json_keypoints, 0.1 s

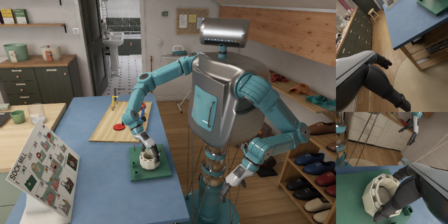R 418 -12 81, -6 -3 -100, -38 93 0, 96, tips 15 -10 124, 21 102 125, 4 101 126. L 191 365 90, -14 -3 -99, -99 -5 14, 96, tips 15 12 123, 21 -106 124, 4 -106 125. Base. Camera 725 846 794, -38 -81 -45, -91 42 1
{"right": {"points": [425.4, -8.7, 200.5, 439.6, -66.1, 81.0, 395.9, 41.4, 80.5], "thumb": [15.3, -10.0, 123.7], "index": [20.6, 101.9, 125.4], "middle": [3.9, 100.8, 125.6]}, "left": {"points": [208.6, 368.8, 208.4, 134.2, 362.2, 98.1, 248.8, 367.5, 81.3], "thumb": [15.1, 12.0, 123.1], "index": [21.2, -105.6, 124.2], "middle": [4.1, -106.2, 125.3]}, "base": [0.0, 0.0, 0.000]}

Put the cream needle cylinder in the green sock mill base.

{"right": {"points": [425.0, -8.8, 195.5, 437.0, -59.3, 76.0, 398.6, 34.6, 75.5], "thumb": [16.2, 20.9, 127.9], "index": [19.4, 85.3, 128.4], "middle": [3.9, 87.4, 125.5]}, "left": {"points": [208.5, 368.8, 208.4, 134.1, 362.1, 98.1, 248.7, 367.5, 81.4]}}
